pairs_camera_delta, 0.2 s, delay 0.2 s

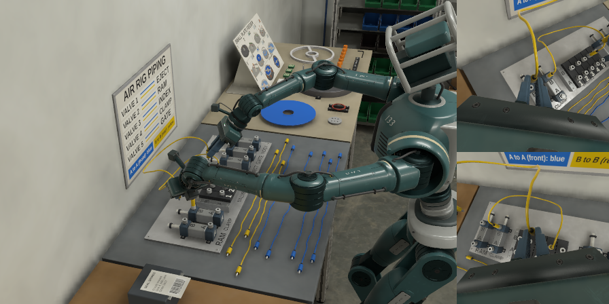R -59 0 1840, -62 71 32, -14 -51 85, 12. L -145 125 1653, -29 37 88, 87 -27 40, 11. Base. Camera 1129, -2 -85 -52

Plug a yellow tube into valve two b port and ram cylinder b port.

R: position x=+12 y=+60 z=+6 rotation rx=+0.0 ry=+0.7 rz=+0.4 grip=-11 | L: position x=+11 y=+42 z=+27 rotation rx=+0.0 ry=+1.4 rz=+0.7 grip=-11 | base forward=+0 left=+0 turn_left=+0.0
